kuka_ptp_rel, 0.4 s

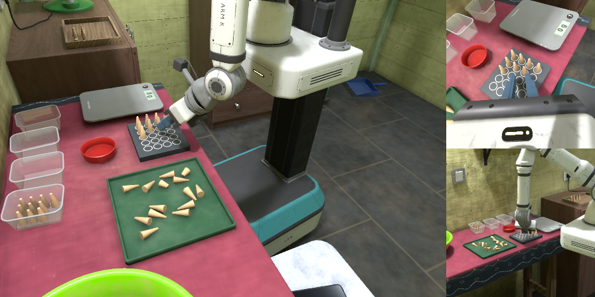R joints -37 48 129 -81 46 1, 443 92 48, 36 -61 -70, -88 -47 -5, 20. Torso joints 486. Base. Camera 715 721 506, -46 -64 -62, -83 56 4

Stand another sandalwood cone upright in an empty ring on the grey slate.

PTP_REL {A1 7.27, A2 -4.35, A3 -7.18, A4 25.26, A5 -11.58, A6 -0.91}
